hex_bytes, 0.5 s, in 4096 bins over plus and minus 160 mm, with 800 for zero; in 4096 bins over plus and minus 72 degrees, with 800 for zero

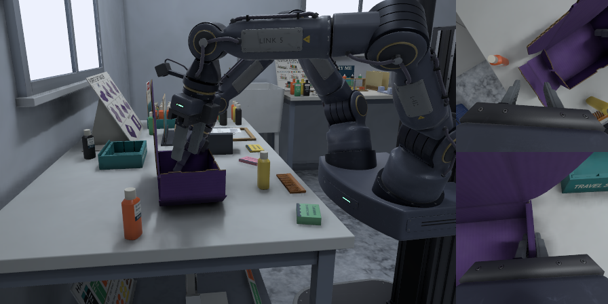R -151 332 1023, -50 86 -9, -18 0 98, 13. L -88 197 720, -25 96 13, 47 1 88, 49. Base. Camera 353, 0 27 96, 100 0 0

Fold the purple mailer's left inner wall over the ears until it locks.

800800800800800800E295D85A196574A8C63F08D5800800800
